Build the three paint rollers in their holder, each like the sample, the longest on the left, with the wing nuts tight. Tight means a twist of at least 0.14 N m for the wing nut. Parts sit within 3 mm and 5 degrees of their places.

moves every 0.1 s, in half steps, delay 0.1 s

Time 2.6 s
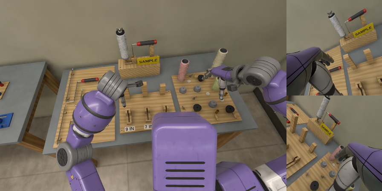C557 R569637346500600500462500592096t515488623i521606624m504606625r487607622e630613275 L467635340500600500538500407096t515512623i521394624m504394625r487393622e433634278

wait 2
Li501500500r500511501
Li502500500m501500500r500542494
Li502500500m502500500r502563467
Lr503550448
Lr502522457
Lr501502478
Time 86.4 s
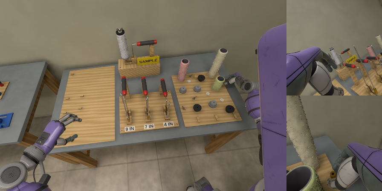C557 R625707406449579534556500583013t515527624i515566625m506543574r490540566e628665295 L426637302531581551480557421051t515486624i524420625m506421625r490460566e451633207

Rt500504500i500495500
Rt500504500i500495500
Rt500504500i501495500
Rt500504500i501494500
Rt499500500i500498500
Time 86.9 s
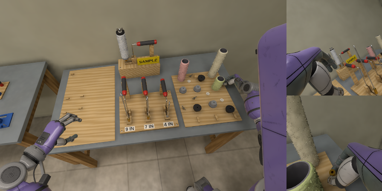C557 R625708406449579534556500583005t515531624i516560626m506543574r490540566e628665295 L426637302531581551480557421051t515486624i524420625m506421625r490460566e451633207

Rt500504499i500495498m500500499r500500499
R500498498t500509497i501491496m500500497r500500497
R500482498t501512496i502489496
R505462495m500500497r500500497
R514436482m500500497r500500497
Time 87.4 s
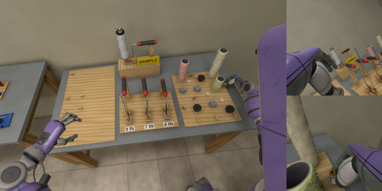C557 R625707406449579534556500583003t515533624i516558625m506543572r490540564e628665294 L426637302531581551480557421051t515486624i524420625m506421625r490460566e451633207

R521414470t501511497m500500497r500500497
R514396460i501489496m500500497r500500497
R499388457
R471390455i502489496m500500497r500501497
R444400456
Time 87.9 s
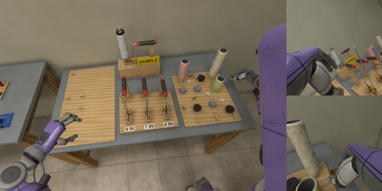C557 R628683398449579535556499583003t515533624i516558625m506544568r490540560e634665288 L426637302531581551480557421051t515486624i524420625m506421625r490460566e451633207

R420414455m500500497r500501498
R407430454
R396444452m500501498r500501499
R388456448
R387468446
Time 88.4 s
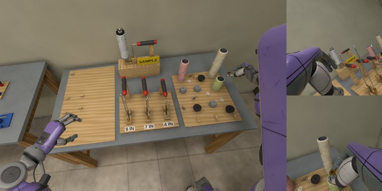C557 R604661384450579535556499583003t515533624i516558625m506544564r490542557e627668287 L426637302531581550480557420051t515486624i524420625m506421625r490460566e451633207

R387476446t502511497m500500499r500501499
R387480446
R385484443
R385488443e439510498
R386490441e459502510
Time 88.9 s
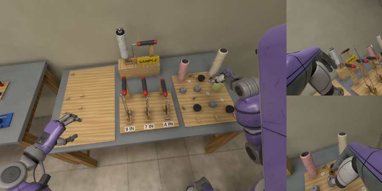C557 R577656371449579535556499583004t516533624i516558625m506545563r490543556e614672287 L426637302531581550480557420051t515486624i524420625m506421625r490460566e451633207

R388492442e469498520
R390496442e462496525
R390498442500498502500e442498514
R391498445e427498499
R391498445e418496491
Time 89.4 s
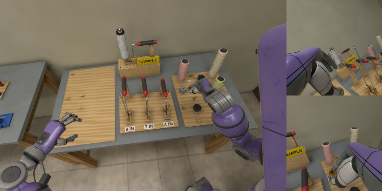C557 R544654353449579535556499583004t516533624i516558625m506545563r490543556e597671290 L426638302531581550480557420051t515486624i524420625m506421625r490460566e451633207

R404500449e427494487
R432508463e454496486
R459510479
R484508490
hold
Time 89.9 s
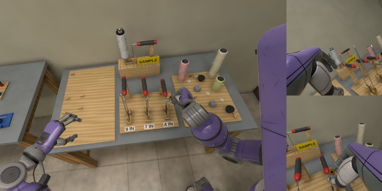C557 R525655343449579535556500583004t516533624i516558625m506545563r490543556e586671287 L426637302531581550480557421051t515486624i524420625m506421625r490460566e451633207

hold
hold
R502504502496500499500
R501508504494500499500
R501508504494500499500
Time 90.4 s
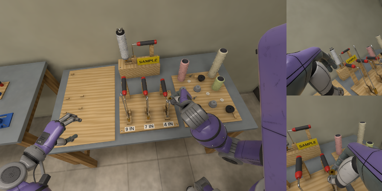C557 R525656343449579533555501583004t516533624i516558625m506545563r490543556e586671287 L426637302531581551480557421051t515486624i524420625m506421625r490460566e451633207

R502508502494500499500
hold
R502502500
R500506500
R500512500
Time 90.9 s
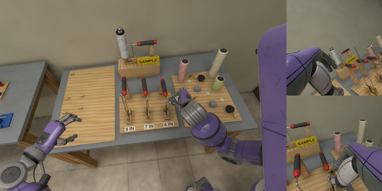C557 R525658344449581531555503583004t516533624i516558625m506545563r490543556e586671287 L426637302531581551480557421051t515486624i524420625m506421625r490460566e451633207

R500520500
R502526500
R502538500
R502548500
R500558500502500500500e535510481
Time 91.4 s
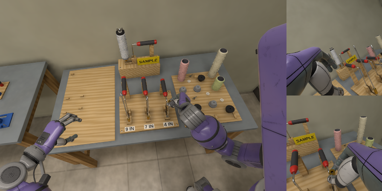C557 R525665344450581531556503583004t516533624i516558625m506545563r490543556e589672284 L426637302531581551480557421051t515486624i524420625m506421625r490460566e451633207

R500566500e542508484
R502568500504500501500t500511497e549504502
R502570498504500501500e555500520
R502572498e551496529
R502570500502500500500e541494521
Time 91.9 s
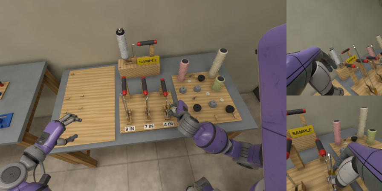C557 R526685344449580533556501583004t516533624i516558625m506545563r490543556e603673284 L426637302531581551480557421051t515486624i524420625m506421625r490460566e451633207

R502562500e526498501
R500554500502500500500e516502491
R500544500
R500532500
R500516500
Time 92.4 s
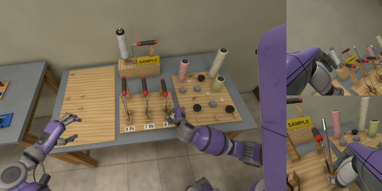C557 R526698344449579534556500583004t516533624i516557625m506545563r490543556e607673283 L426637302531581551480557421051t515486624i524420625m506421625r490460566e451633207

R502506500
hold
hold
R500498500t500509498i501492498
Rt500503499i500497499
R500498502t500499500i500501500
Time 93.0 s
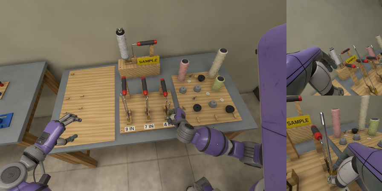C557 R526699344449579534556500583004t516532624i516558625m506545563r490543556e607673283 L426637302531581551480557421051t515486624i524420625m506421625r490460566e451633207

R502496500
R509484494t500498500i500502500
R520470490500498500500t500498500i500502500
R540456502498494498500t500495500i499507500m500500502r500499502
R559444522499490496500t499490500i499512500r500499505e557484530
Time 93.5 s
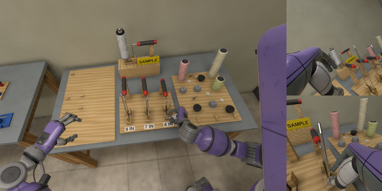C557 R529694343449579534555500584009t516529624i516561625m506545563r490543556e609673283 L426637302531581551480557421051t515486624i524420625m506421625r490460566e451633207

R576438545497488493500t499486500i499516500m500499507r500499505e574474548
R585438563497486493500t500487500i500515500m500499504r500499506e580464556
R584452579497486493500t500492500i500509500m500500506r500499505e578456555
R576466594497486495500m500500505r500499504e572450554
R565488608497488495500m500500505e557450551
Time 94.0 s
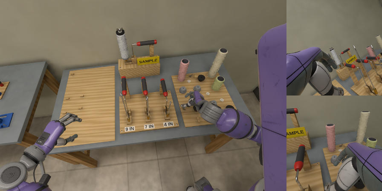C557 R550680358450583526544499590034t515513625i515580625m506544570r490541564e628666294 L426637302531581551480557421051t515486624i524420625m506421625r490460566e451633207

R552510613497488493500r500500501e535456546
R531536615497486493500r500500501e509466545
R512560609497486493500e485480542
R495578593498484491500
R485582572498482491500
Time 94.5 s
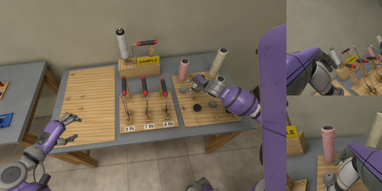C557 R559690389452587515531500595035t515513625i515580625m506544574r490540566e632655309 L426637302531581550480557420051t515486624i524420625m506421625r490460566e451633207

R483572541499486494500
R487554516499490496500
R492530500
hold
hold
